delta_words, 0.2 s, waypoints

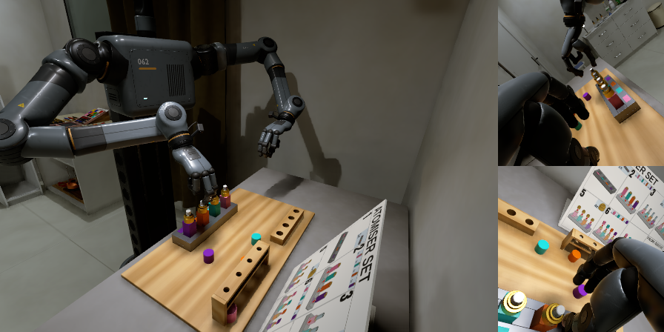R -118 346 583, 0 100 0, 71 0 -71, 37, tips 17 20 124, 26 74 125, 6 74 125, -13 40 67. L 77 311 826, -18 94 -29, 52 34 79, 36, tips 17 -20 123, 26 -73 125, 6 -72 124, -13 -40 67. Camera 493, 1 40 91, 100 -4 0

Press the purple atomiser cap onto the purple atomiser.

R right 10 down 15 near 33 cw 2 open 1t500500500i500500500m500500500r500500500 L right 0 close 1t500500500i500500500m500501500r500500500
